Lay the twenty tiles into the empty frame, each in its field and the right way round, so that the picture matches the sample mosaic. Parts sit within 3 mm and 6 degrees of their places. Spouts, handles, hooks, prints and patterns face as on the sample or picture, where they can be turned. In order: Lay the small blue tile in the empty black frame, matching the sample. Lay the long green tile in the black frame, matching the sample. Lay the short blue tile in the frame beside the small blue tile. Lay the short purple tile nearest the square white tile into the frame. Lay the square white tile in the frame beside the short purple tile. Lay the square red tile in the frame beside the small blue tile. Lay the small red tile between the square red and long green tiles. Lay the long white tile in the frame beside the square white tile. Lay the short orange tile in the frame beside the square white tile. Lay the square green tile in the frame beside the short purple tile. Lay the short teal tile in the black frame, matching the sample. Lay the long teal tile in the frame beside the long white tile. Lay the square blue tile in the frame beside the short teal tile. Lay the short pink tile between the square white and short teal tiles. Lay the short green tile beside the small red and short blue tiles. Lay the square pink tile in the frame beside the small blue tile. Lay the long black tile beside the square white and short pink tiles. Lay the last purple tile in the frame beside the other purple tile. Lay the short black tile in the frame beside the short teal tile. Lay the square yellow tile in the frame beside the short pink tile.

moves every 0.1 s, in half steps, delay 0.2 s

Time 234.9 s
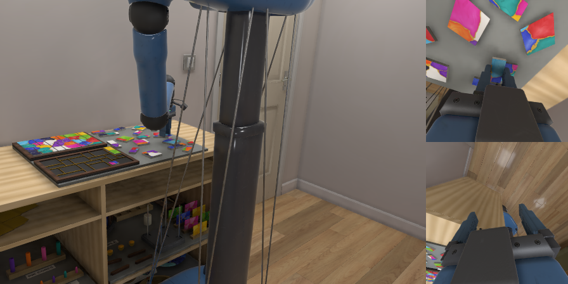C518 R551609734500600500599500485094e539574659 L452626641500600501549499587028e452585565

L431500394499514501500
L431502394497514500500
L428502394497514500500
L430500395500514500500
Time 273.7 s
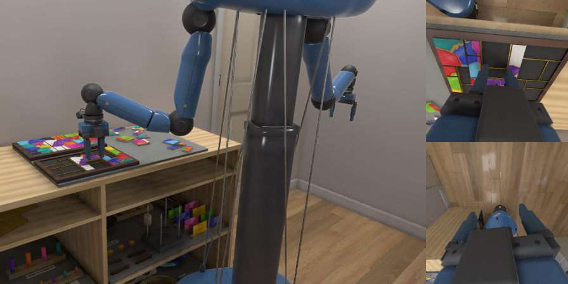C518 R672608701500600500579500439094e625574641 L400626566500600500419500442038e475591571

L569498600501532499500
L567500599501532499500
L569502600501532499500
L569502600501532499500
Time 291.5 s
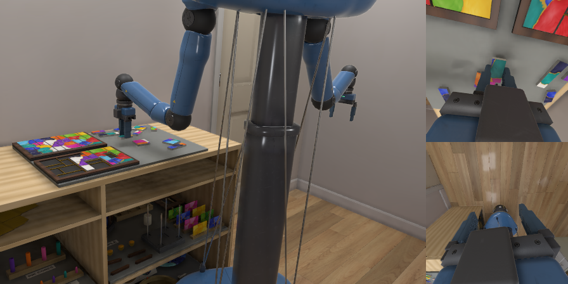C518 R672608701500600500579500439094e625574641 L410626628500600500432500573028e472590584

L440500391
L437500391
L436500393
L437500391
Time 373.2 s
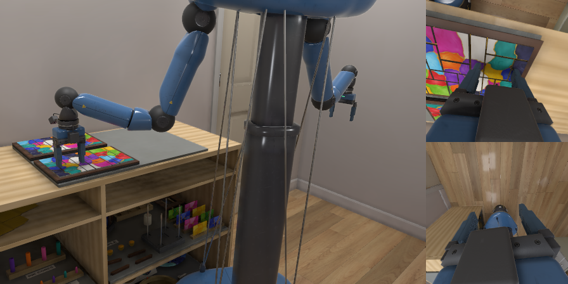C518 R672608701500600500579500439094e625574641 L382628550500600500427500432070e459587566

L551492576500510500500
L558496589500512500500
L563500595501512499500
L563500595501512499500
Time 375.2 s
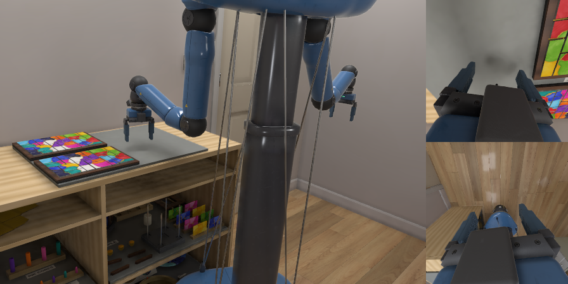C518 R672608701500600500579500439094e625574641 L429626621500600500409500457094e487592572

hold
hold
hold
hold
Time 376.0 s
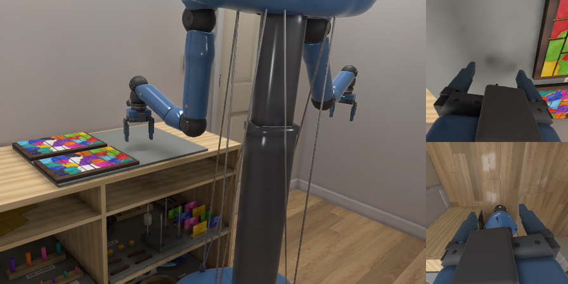C518 R672608701500600500579500439094e625574641 L429626621500600500409500457094e487592572

done
